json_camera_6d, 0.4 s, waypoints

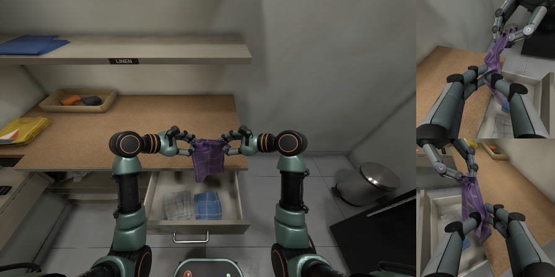R 53 18 587, -76 2 65, 34 -84 43, 0, tips 0 -6 146, 12 4 147, -12 4 148. L -52 18 584, 72 1 69, 37 84 -41, 0, tips 0 6 146, 12 -4 147, -12 -3 146. Base. Head 0 48. Camera 1465, 0 -67 -74
{"right": {"position": [0.053, 0.018, 0.587], "rotation": [-0.559, -0.546, -0.625, 0.342, -0.838, 0.425], "gripper": 0.000, "thumb": [0.000, -0.006, 0.146], "index": [0.012, 0.004, 0.147], "middle": [-0.012, 0.004, 0.148]}, "left": {"position": [-0.052, 0.018, 0.584], "rotation": [0.582, -0.550, -0.599, 0.371, 0.835, -0.406], "gripper": 0.000, "thumb": [0.000, 0.006, 0.146], "index": [0.012, -0.004, 0.147], "middle": [-0.012, -0.003, 0.146]}, "base": [0.000, 0.000, 0.000], "head": [-0.001, 0.837]}

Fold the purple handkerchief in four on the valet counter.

{"right": {"position": [0.052, 0.016, 0.602], "rotation": [-0.584, -0.541, -0.605, 0.347, -0.841, 0.416], "gripper": 0.000, "thumb": [0.000, 0.022, 0.129], "index": [0.012, -0.018, 0.135], "middle": [-0.012, -0.020, 0.135]}, "left": {"position": [-0.050, 0.016, 0.602], "rotation": [0.590, -0.543, -0.598, 0.361, 0.839, -0.406], "gripper": 0.000, "thumb": [0.000, -0.019, 0.130], "index": [0.012, 0.018, 0.136], "middle": [-0.012, 0.014, 0.137]}, "base": [0.000, 0.000, 0.000], "head": [-0.001, 0.838]}
